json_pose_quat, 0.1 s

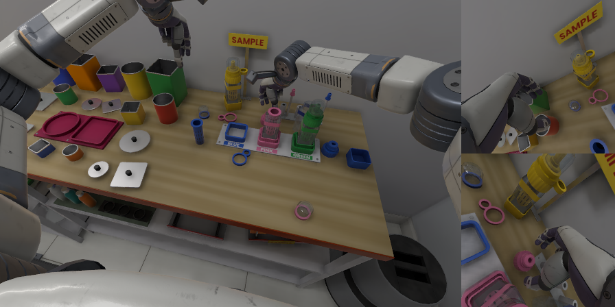R 706 17 68, -6 -14 -99, 87 48 -12, 67, tips 15 6 124, 24 88 125, 6 88 125, -10 40 66, -21 39 59. L 649 279 243, 0 1 -100, -99 -17 0, 48, tips 15 -15 124, 24 -78 125, 6 -79 125, -10 -40 66, -21 -39 59. Base. Camera 123 17 531, 60 14 -78, 23 -97 0
{"right": {"position": [0.706, 0.017, 0.068], "rotation": [0.008, 0.506, 0.859, -0.076], "gripper": 0.067, "thumb": [0.015, 0.006, 0.124], "index": [0.024, 0.088, 0.125], "middle": [0.006, 0.088, 0.125], "ring": [-0.010, 0.040, 0.066], "little": [-0.021, 0.039, 0.059]}, "left": {"position": [0.649, 0.279, 0.243], "rotation": [0.002, -0.765, 0.644, 0.002], "gripper": 0.048, "thumb": [0.015, -0.015, 0.124], "index": [0.024, -0.078, 0.125], "middle": [0.006, -0.079, 0.125], "ring": [-0.010, -0.040, 0.066], "little": [-0.021, -0.039, 0.059]}, "base": [0.000, 0.000, 0.000]}

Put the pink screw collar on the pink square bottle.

{"right": {"position": [0.707, 0.016, 0.050], "rotation": [0.009, 0.502, 0.861, -0.076], "gripper": 0.060, "thumb": [0.015, 0.011, 0.124], "index": [0.023, 0.082, 0.125], "middle": [0.006, 0.083, 0.125], "ring": [-0.010, 0.041, 0.065]}, "left": {"thumb": [0.015, -0.015, 0.125], "ring": [-0.010, -0.040, 0.065]}}
